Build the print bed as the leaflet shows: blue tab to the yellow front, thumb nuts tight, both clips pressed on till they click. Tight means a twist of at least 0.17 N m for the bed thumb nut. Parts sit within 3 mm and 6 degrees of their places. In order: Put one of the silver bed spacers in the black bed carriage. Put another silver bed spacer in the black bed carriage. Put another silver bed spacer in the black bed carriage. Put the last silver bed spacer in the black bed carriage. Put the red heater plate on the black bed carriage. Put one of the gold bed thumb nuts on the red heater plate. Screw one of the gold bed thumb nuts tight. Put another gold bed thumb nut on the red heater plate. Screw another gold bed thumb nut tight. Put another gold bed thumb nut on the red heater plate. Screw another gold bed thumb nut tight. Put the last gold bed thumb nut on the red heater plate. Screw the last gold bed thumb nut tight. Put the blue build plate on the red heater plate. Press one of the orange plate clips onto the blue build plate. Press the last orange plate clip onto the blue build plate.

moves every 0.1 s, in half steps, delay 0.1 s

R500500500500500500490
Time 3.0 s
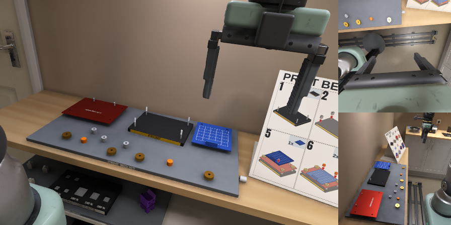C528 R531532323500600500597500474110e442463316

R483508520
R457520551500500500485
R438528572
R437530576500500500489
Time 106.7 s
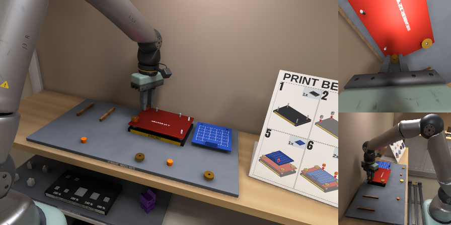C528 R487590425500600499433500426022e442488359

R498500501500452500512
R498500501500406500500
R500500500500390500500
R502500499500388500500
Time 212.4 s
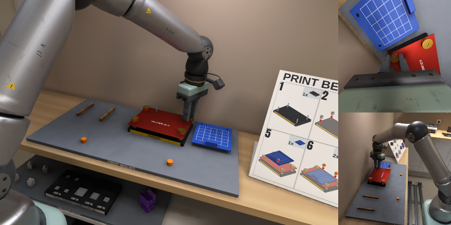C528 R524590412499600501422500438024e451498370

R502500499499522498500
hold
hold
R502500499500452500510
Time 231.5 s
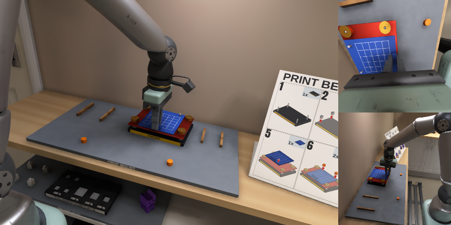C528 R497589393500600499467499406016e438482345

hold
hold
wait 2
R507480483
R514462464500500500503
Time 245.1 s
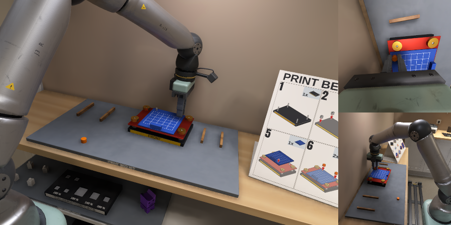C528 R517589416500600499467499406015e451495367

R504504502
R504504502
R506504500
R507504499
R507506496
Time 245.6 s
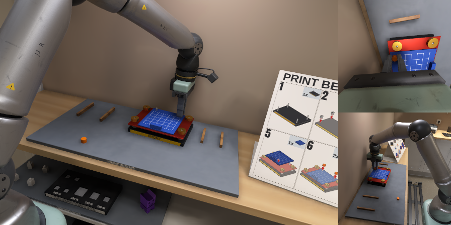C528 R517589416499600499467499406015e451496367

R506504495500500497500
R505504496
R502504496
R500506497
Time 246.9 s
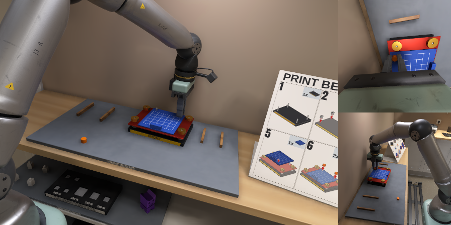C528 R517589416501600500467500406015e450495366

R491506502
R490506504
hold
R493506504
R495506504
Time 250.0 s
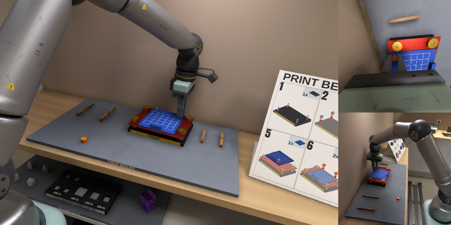C528 R517589416499600500467499405015e451496367

hold
hold
R501510502
R501504502
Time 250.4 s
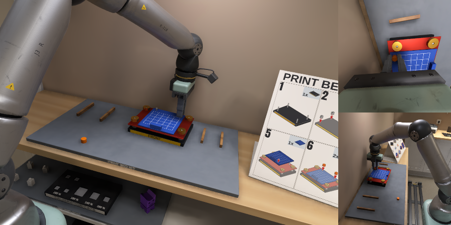C528 R517589416499600500467499406015e451496367

hold
R501502502
hold
hold
R500500500
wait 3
R500500500500500500515
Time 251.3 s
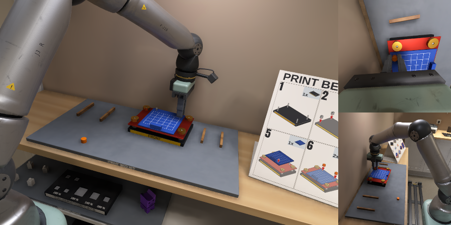C528 R517589416499600499467499406015e451495367

hold
hold
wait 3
R482480492500494500500
R463462482500488500500
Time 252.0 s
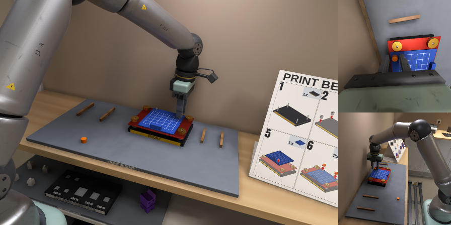C528 R517589416499600499468499405030e450494365

R438472469500486500500
R420494461500486500500
R409502457500486500500
R408502455500486500503
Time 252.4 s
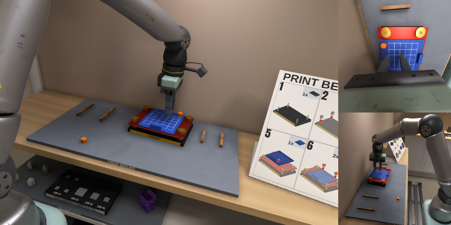C528 R502584409500600500478500402030e440485353

R408504455500488500500
R408502455500488500500
R409502457498486501500
R409504457498486501500
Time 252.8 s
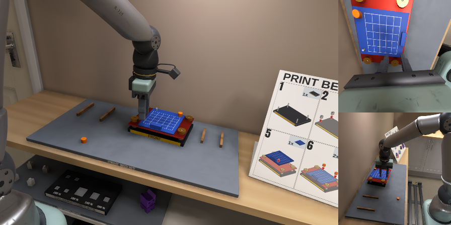C528 R482585399500600500488500401033e432479337

R408504455500488500500
R410502454500488500500
R414502456498488501500
R418502460498488501500
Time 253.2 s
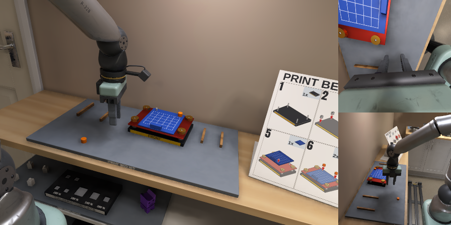C528 R462586389501600500498500400033e429477319

R430502468500490500500
R445502474500492500500
R463502482
R478500490498498501500
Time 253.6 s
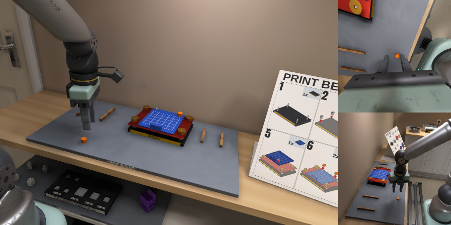C528 R448586383501600500505500400033e428477310

hold
R499500498
hold
hold
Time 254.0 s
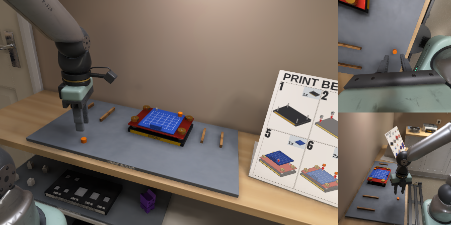C528 R446586382501600500505500400033e428477309

hold
R498522501501498502500
R497544500
R500550500
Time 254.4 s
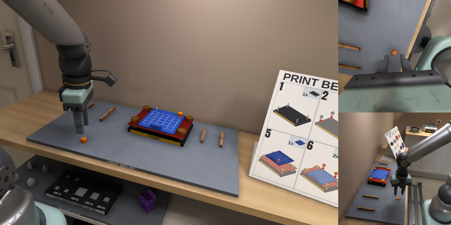C528 R445591382500600500506500400033e428477313

R500546497
R500534500
R500520500
R500508500
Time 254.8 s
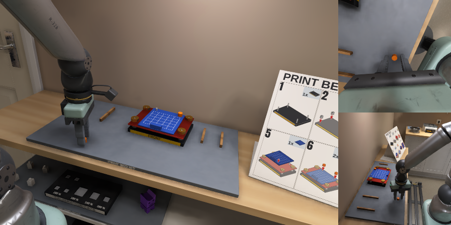C528 R446599382500600500506500400033e428477320

hold
hold
R500500500500500500467
hold
hold
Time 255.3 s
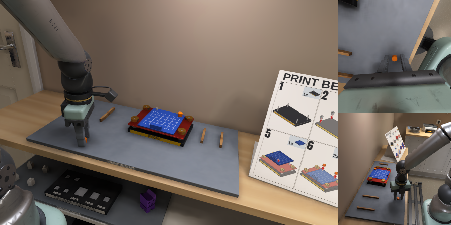C528 R446599382500600500506501400015e428477320

hold
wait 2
R500468500500494500500
R500438500500488500500
R503424503500486500500
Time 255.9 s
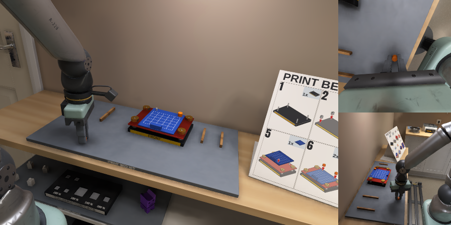C528 R446594382500600501509501400014e428476313

R512430511500484500500
R531442526498484501500
R551458543498484501500
R566480557499484498500
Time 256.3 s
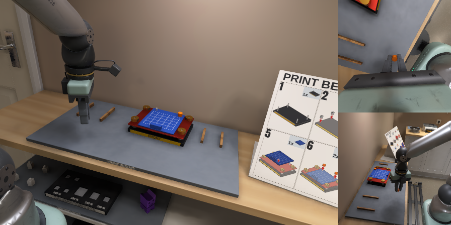C528 R450580386499600500521501402014e428477312

R571494560500486497500
R574498563500488500500
R576498563500486500500
R576500563502486499500
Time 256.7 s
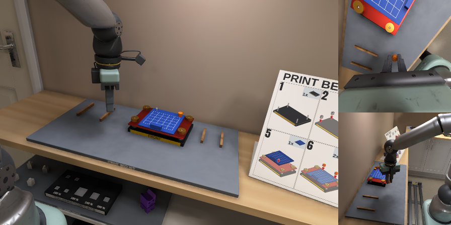C528 R466578399499600499532500405014e430478331

R574500563502488499500
R574498563502488499500
R575500562502486499500
R574500560500486500500
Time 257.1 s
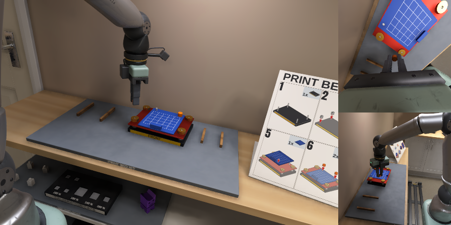C528 R483578413500600500541500409014e435483349

R568502557500488500500
R545508540
R524514519502498499500
R509512508502498499500
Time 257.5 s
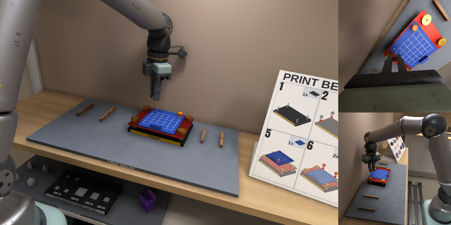C528 R495579423499600499548500412014e440488360

R504508505
hold
hold
hold
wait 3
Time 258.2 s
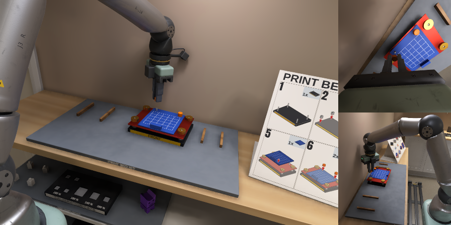C528 R496580424500600500548500412014e441489360

hold
R502502499
R502506499
R502510499
R500512500
R500510500
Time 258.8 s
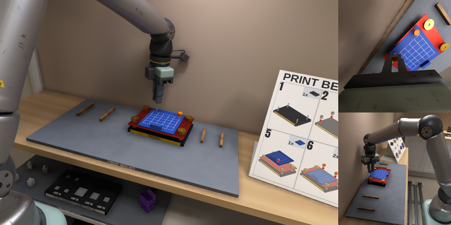C528 R496582424500600500548500412014e441489361

R500510500
R502510499
R500510500
R500510500
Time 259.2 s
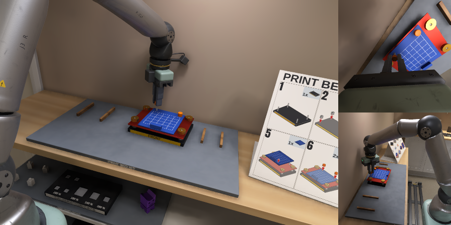C528 R496584424500600500548500412014e441490361

R500510500
R500510500
R500510500
R500510500
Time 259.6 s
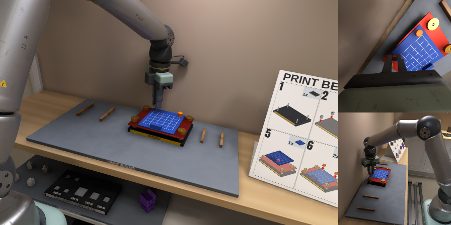C528 R496587424500600500548500412014e442490362

R500510500
R500512500
R500512500
R500496500
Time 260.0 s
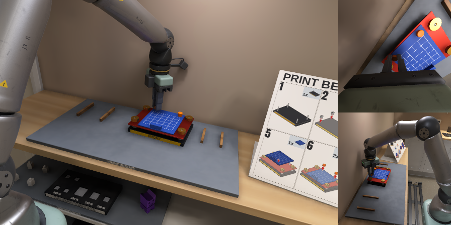C528 R496589424500600500548500412014e442491363

hold
hold
hold
hold
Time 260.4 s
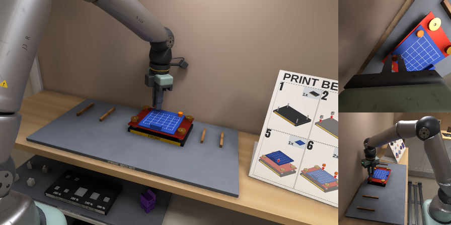C528 R496588424500600500548500412014e442490363

hold
R500502500
R499504498500502500500
R499506498
R498508501
R498508501500500500500
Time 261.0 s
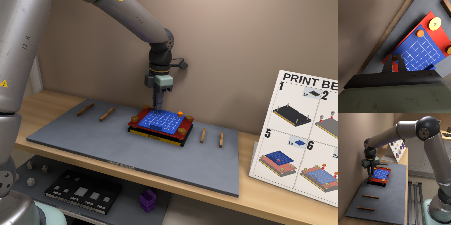C528 R496589424500600500547500412014e442491363

hold
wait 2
R499506498
R499508498
R499512498
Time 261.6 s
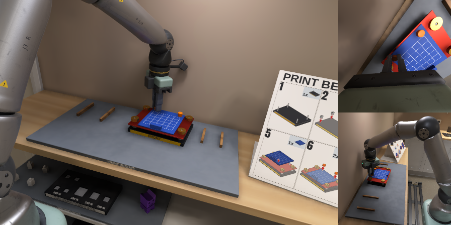C528 R496589424501600501547500412014e442491363

R499514498
R499516498
R499518498
R497516500
hold
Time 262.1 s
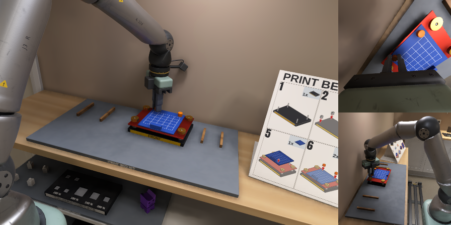C528 R496590424501600501547500412014e442491363

R497510500
R497504500
hold
hold
R500500500
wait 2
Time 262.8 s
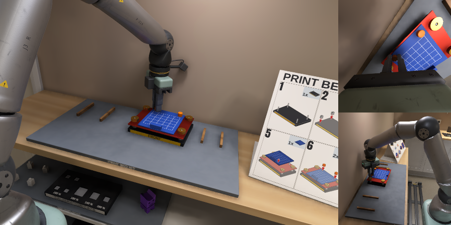C528 R496590424500600500547500412014e442491363

hold
R500500500500500500516
hold
hold
R500500500
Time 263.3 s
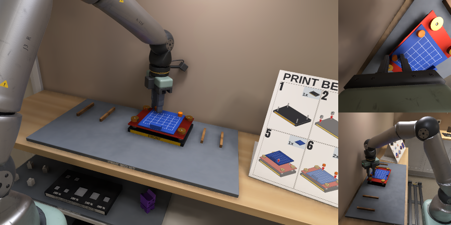C528 R496590424500600500547500412030e442491363

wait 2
R499468498
R499438493500500500505
R499432472
R499442448500500500512
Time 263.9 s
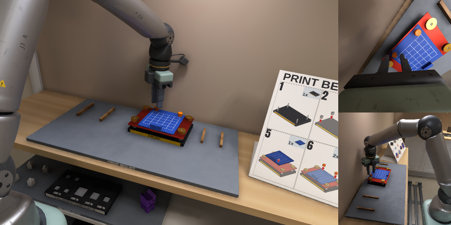C528 R496581422500600500547500412035e440487358

R498452425
R499462411500500500508
R502468405
R501470406498500501506
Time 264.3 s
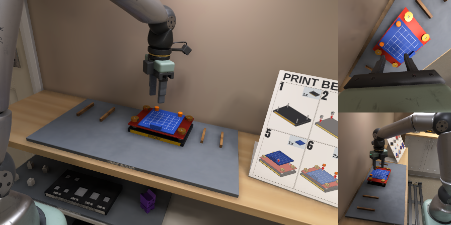C528 R496571405501600501547501412052e437480341

R500474418
R500478431
R500484452
R500490473
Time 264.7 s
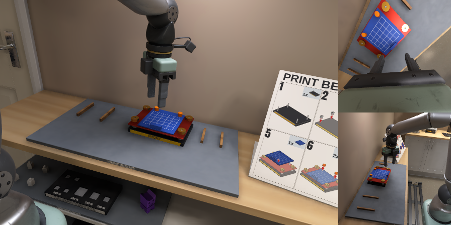C528 R496566388500600501547501412058e434478328

R501496489
hold
hold
hold
